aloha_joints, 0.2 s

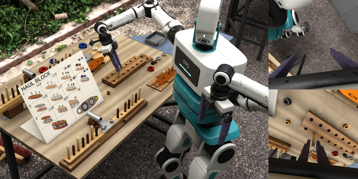R joints 51 94 -65 96 -74 95 37, 257 -496 99, -33 24 -91, -59 -81 0, 22. L joints 30 110 12 140 -44 102 -129, 204 312 322, 0 0 -100, 0 100 0, 128. Torso joints 376. Base. Camera 943 1140 1319, -34 -71 -61, -91 40 5
[0.527, 1.920, 0.216, 2.440, -0.775, 1.776, -2.244, 1.00, 0.890, 1.645, -1.142, 1.681, -1.289, 1.652, 0.648, 0.17, 0.376, 0.000, 0.000, 0.000]

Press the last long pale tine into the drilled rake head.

[0.528, 1.919, 0.216, 2.440, -0.775, 1.776, -2.244, 1.00, 0.878, 1.641, -1.152, 1.679, -1.295, 1.628, 0.645, 0.17, 0.376, 0.000, 0.000, 0.000]
